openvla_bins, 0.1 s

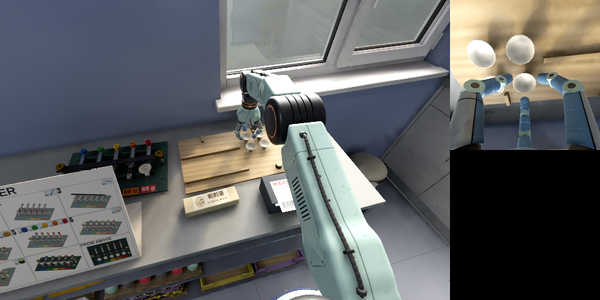R 94 -71 935, 0 67 74, -93 -27 25, 48, tips 0 -32 146, 28 16 147, -28 16 146. Base. Head -15 48. Camera 704, 0 -67 -74

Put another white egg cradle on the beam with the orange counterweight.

128 131 133 128 128 128 87 128 128 128 128 128 128 128 128 128 128 128 128 128 128
